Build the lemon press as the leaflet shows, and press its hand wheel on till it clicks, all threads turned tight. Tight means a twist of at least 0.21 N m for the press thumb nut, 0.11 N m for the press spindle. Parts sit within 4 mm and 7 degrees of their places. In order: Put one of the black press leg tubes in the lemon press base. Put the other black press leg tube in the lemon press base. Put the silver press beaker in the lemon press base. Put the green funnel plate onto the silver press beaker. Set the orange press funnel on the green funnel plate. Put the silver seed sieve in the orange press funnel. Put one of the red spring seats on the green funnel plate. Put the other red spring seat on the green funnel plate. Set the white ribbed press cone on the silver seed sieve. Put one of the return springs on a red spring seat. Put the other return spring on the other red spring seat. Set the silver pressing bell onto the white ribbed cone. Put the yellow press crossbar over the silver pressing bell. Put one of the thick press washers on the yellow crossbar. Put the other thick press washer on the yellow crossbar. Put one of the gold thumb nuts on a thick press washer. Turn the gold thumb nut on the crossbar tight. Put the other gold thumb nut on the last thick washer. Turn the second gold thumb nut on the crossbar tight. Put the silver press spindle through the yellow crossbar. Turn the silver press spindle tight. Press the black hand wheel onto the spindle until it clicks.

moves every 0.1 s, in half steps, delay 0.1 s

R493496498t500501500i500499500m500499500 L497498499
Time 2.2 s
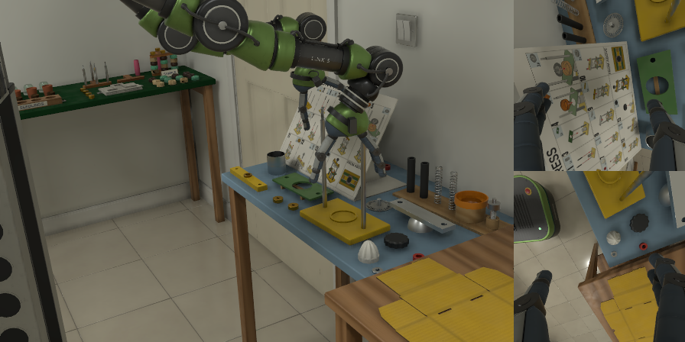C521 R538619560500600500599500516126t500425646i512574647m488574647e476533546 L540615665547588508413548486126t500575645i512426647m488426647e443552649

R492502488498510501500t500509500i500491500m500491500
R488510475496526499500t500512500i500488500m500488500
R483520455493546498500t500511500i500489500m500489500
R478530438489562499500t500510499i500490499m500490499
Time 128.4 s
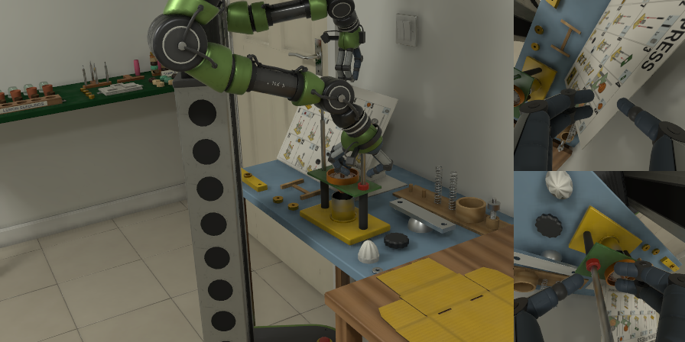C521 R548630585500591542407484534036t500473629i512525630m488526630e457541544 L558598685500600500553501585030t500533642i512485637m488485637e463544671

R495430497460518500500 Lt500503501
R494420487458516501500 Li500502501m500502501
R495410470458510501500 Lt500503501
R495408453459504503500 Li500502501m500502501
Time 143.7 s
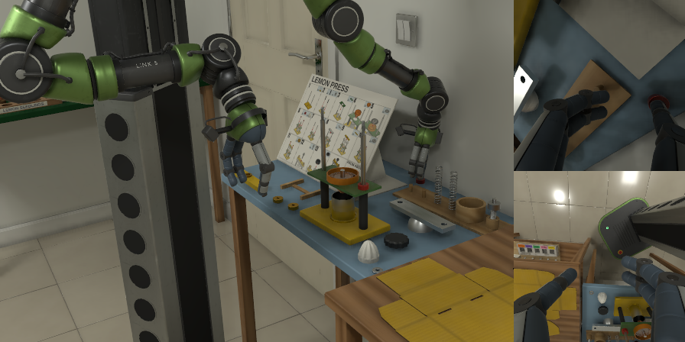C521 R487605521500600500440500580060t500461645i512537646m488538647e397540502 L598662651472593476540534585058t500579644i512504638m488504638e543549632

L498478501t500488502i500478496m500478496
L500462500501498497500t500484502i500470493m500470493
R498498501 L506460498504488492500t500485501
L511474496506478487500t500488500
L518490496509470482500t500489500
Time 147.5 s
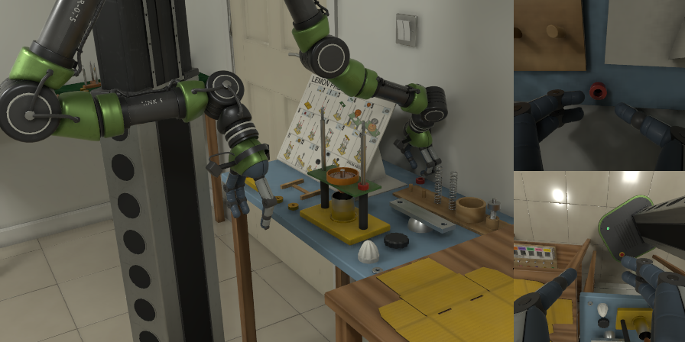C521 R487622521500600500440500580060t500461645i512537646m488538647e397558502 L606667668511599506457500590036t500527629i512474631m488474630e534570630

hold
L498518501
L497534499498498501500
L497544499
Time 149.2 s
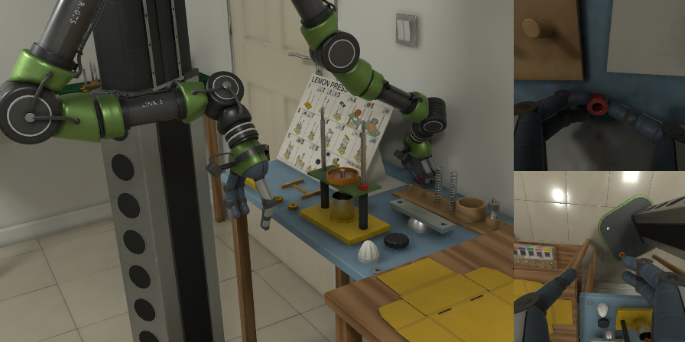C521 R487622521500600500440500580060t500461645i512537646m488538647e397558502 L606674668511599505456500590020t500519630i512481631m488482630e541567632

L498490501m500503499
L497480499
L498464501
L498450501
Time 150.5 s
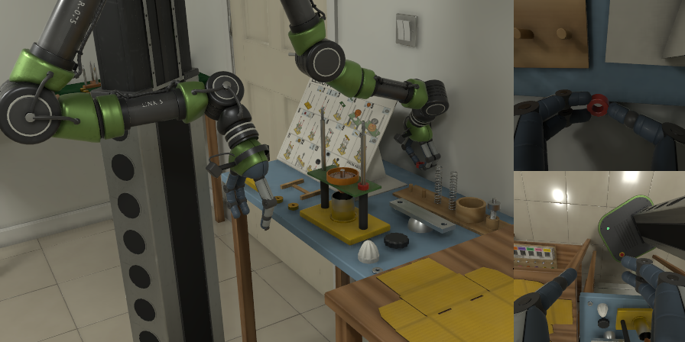C521 R487622521500600500440500580060t500461645i512537646m488538647e397558502 L606662668511599505456500590018t500518628i512482630m488484629e531571629

L500482494501502504500
L501464483504504507500
L502450460509512514500t500498500m500502499
L502442436513518521500
L504434415515526527500
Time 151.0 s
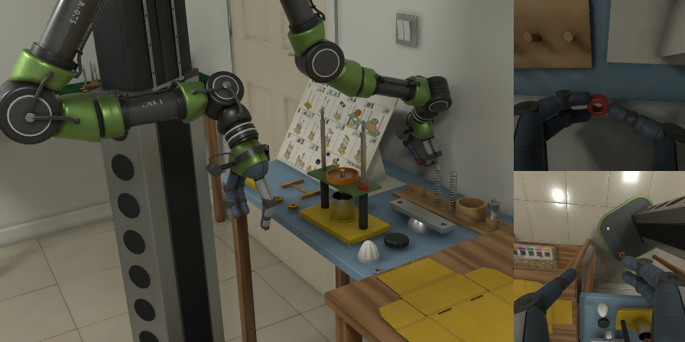C521 R487622521500600500440500580060t500461645i512537646m488538647e397558502 L606658666508599506458497591018t500518628i512482630m488484629e531572628

L504428402514532529500
L501420399511538526500
L497416400507542523500
L491414402504546518500
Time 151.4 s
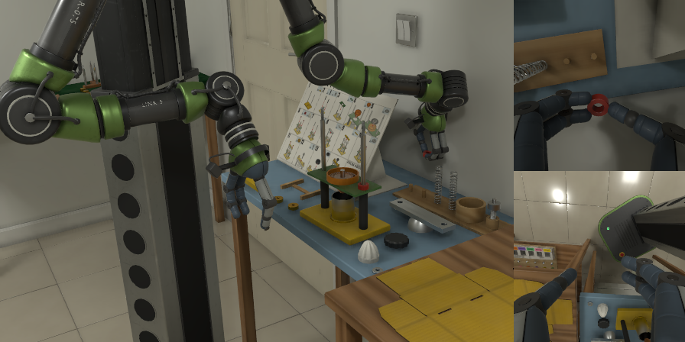C521 R487622521500600500440500580060t500461645i512537646m488538647e397558502 L606649654496599514472486595018t500518629i512483630m488484629e531572623

L485416402500548513500
L477424402497548509500
L468434401496548508500
L460444402497548503500
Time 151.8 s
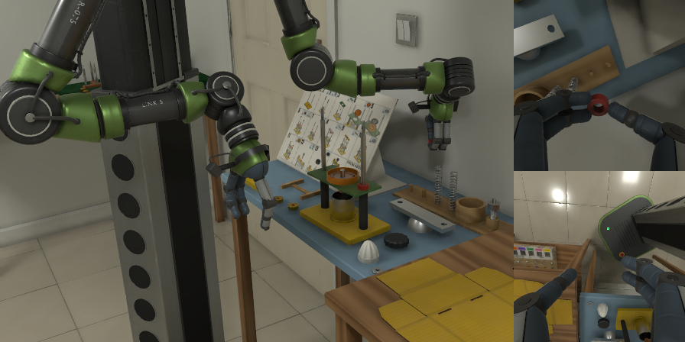C521 R487622521500600500440500580060t500461645i512537646m488538647e397558502 L605635638491598518498482598018t500518629i512483630m488484629e524574618

L451452402496548501500
L444458405493548498500
L438464405493548498500
L434468408491548497500
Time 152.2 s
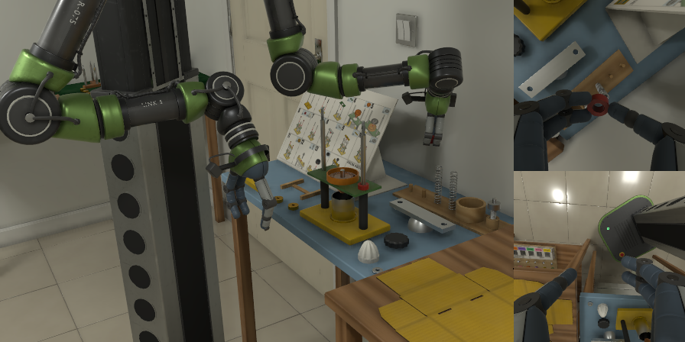C521 R487622521500600500440500580060t500461645i512537646m488538647e397558502 L598626620494598518528484595018t500518629i512483630m488484629e514576617

L432470408491550497500
L430472413491550497500
L426474415491548497500
L424476422489548497500
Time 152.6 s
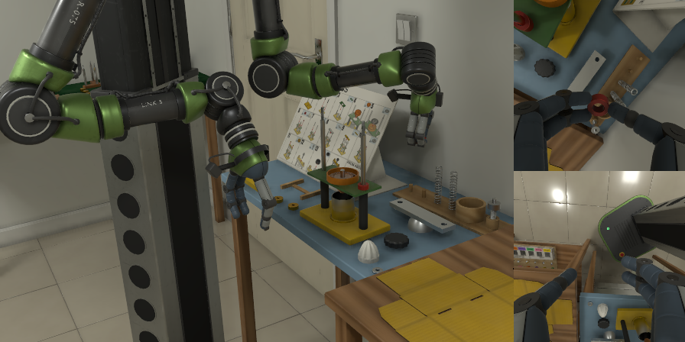C521 R487622521500600500440500580060t500461645i512537646m488538647e397558502 L588621605501599515552487584018t500518629i512483630m488484629e502577621

L423476426489548497500
L422476433487548498500
L419478438487548498500
L417478445485546501500
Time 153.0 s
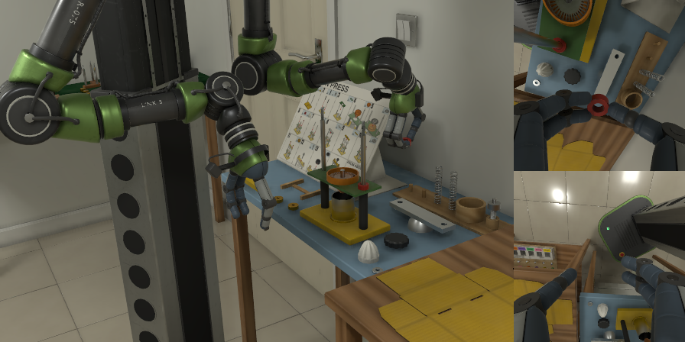C521 R487622521500600500440500580060t500461645i512537646m488538647e397558502 L576617592506599508573490568018t500518629i512483630m488484629e492576628

L416480449484546501500
L416480456484546503500
L416480462484548503500
L420482467486544502500
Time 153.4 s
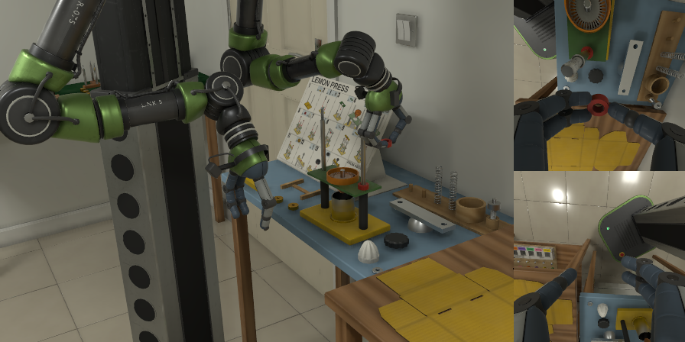C521 R487622521500600500440500580060t500461645i512537646m488538647e397558502 L564614584507600500586494550018t500518629i512483630m488484629e486574638

L426484473487540504500
L441488481489532504500
L458492486490524503500
L474494492494514502500
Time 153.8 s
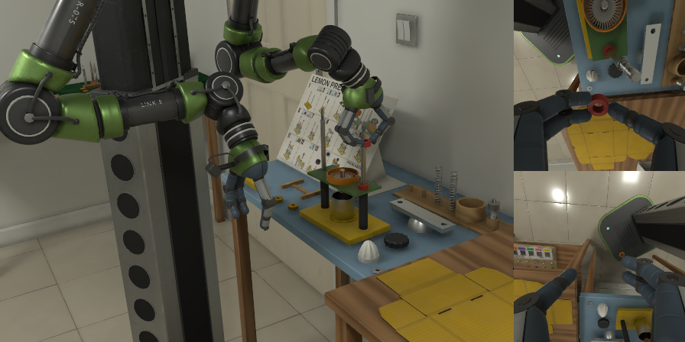C521 R487622521500600500440500580060t500461645i512537646m488538647e397558502 L551611578505600492596498528018t500518629i512483630m488484629e482571648

R500500500
hold
L500500500
hold
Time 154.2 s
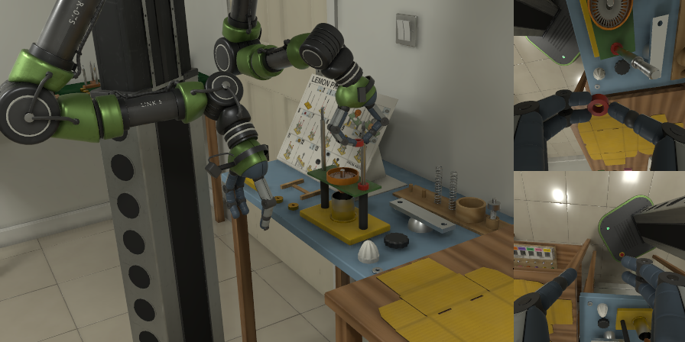C521 R487622521500600500440500580060t500461645i512537646m488538647e397558502 L547610577503599488598500520018t500518629i512483630m488484629e481570651

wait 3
L501502502
hold
Lt500497499i500504499m500503498
hold
hold
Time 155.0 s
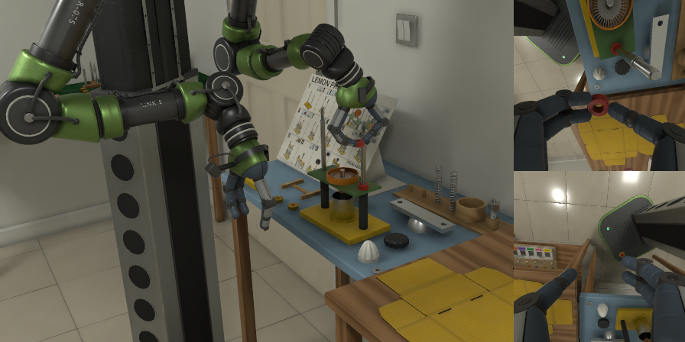C521 R487622521500600500440500580060t500461645i512537646m488538647e397558502 L547610577503599488598500520018t500518629i512483630m488484629e481570651

R500496500 L501494502
R500482500e500484500 L501482502e499484498
R500464500e500466500 L500464500e501466497
R501446502e500450500 L500446500e501452497
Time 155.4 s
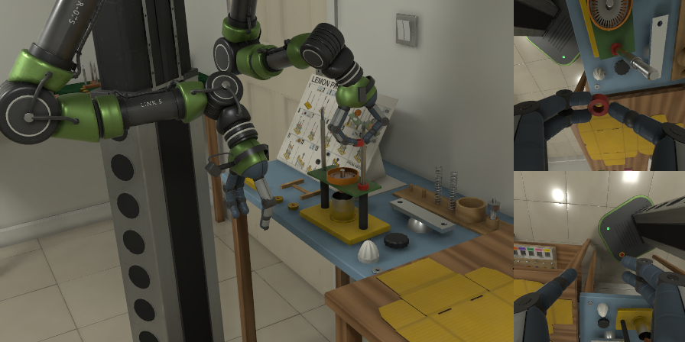C521 R487622521500600500440500580060t500461645i512537646m488538647e397558503 L547610577503599488598500520018t500518629i512483631m488484629e481569650

R501436502e500444500 L500436500e501446497
R501436502e500444500 L500436500e501444497
R500438500e500442500 L500440500e502444499
R498446501e500442500 L500446500e500442500
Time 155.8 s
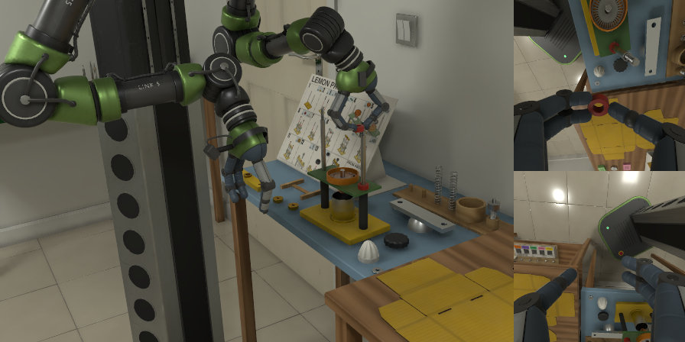C521 R487612521500600500440500580060t500461645i512537646m488538647e397549502 L547600577503599488598500520018t500518629i512483631m488484629e481561650

R498460501e500448500 L500460500e499446503
hold
hold
hold
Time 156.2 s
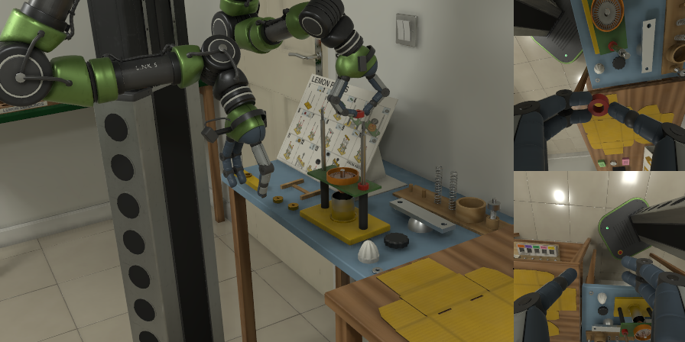C521 R487605521500600500440500580060t500461645i512537646m488538647e397541502 L547593577503599488598500520018t500518629i512483631m488484629e481553650

hold
hold
B500500504
B501499512
B502499522
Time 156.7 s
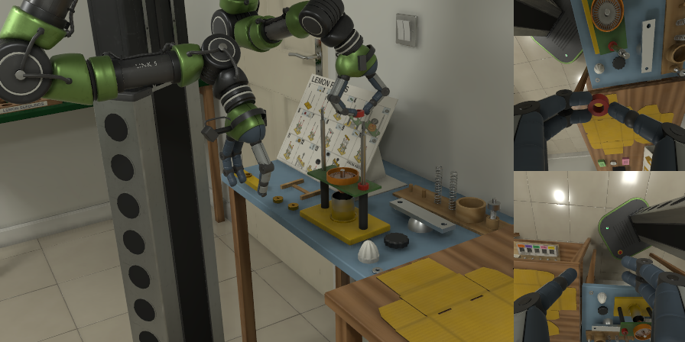C521 R487605521500600500440500580060t500461645i512537646m488538647e397541502 L547593577503599488598500520018t500518629i512483631m488484629e481552651

B503498533
B503498542
B504497551
B505497559
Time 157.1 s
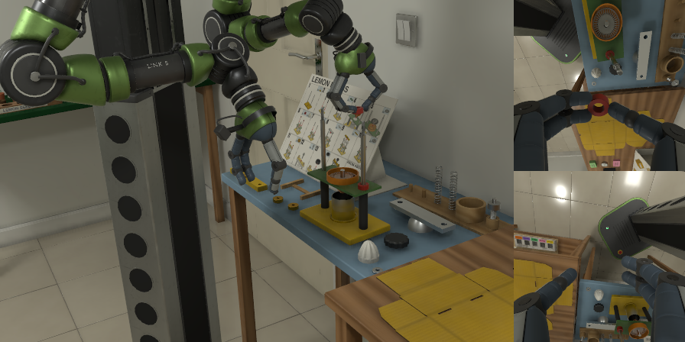C521 R493605523500600500433500574060t500461645i512537646m488538647e405541496 L548593584504599488596500529018t500518629i512483631m488484629e475552651

B505497566
B505497572
B506497577
B507496580
